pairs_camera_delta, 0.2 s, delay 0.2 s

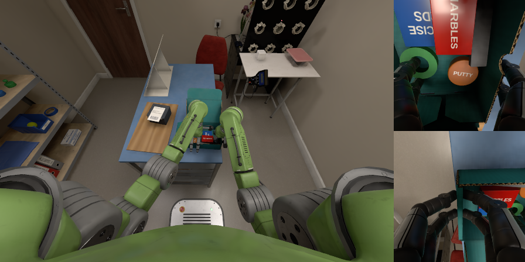R 140 45 758, 1 39 92, -100 -6 3, 3, tips 18 -8 145, 18 10 146, -18 10 145, -18 -8 146. L -10 55 797, -6 61 79, -6 79 -61, 126, tips 19 71 146, 18 -71 147, -18 -71 147, -18 71 147. Base. Head 0 57. Camera 1568, 0 -54 -84

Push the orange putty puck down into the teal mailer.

R: position x=+0 y=+3 z=+3 rotation rx=-0.1 ry=+0.0 rz=-0.1 grip=-3 thumb thumb_x=+0 thumb_y=+29 thumb_z=-19 index index_x=+1 index_y=-45 index_z=-34 middle middle_x=+1 middle_y=-42 middle_z=-33 ring ring_x=+1 ring_y=+42 ring_z=-32 | L: position x=-3 y=-10 z=-21 rotation rx=-0.1 ry=+0.0 rz=+0.3 grip=+1 thumb thumb_x=+0 thumb_y=+0 thumb_z=+0 index index_x=+0 index_y=+0 index_z=+0 middle middle_x=+0 middle_y=+0 middle_z=+0 ring ring_x=+0 ring_y=-1 ring_z=+0 | base forward=+0 left=+0 turn_left=+0.0
